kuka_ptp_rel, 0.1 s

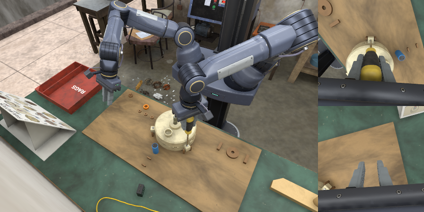R joints 48 51 75 91 98 -75 48, 570 -289 1046, 34 -6 -94, -17 -99 0, 24. L joints -3 41 28 81 143 -75 98, 515 81 1068, 0 0 -100, 84 -54 0, 29. Torso joints 576. Base. Camera 916 270 1673, -52 -41 -75, -56 83 -7

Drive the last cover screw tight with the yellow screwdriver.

L: PTP_REL {A1 1.34, A2 0.52, A3 2.34, A4 0.10, A5 -1.50, A6 -0.68, A7 -11.53}
L: GRIP(0.1)
